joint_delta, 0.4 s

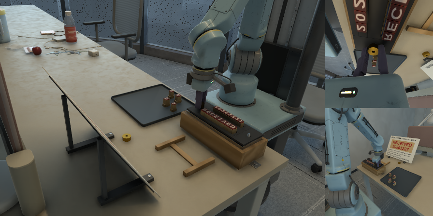R joints -48 18 -35 128 4 45 58, 408 118 835, -1 0 -100, 93 38 -1, 23. Torso joints 370. Camera 930 608 1211, -54 -69 -49, -80 59 5

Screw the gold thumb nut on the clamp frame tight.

R403528361508573519920495
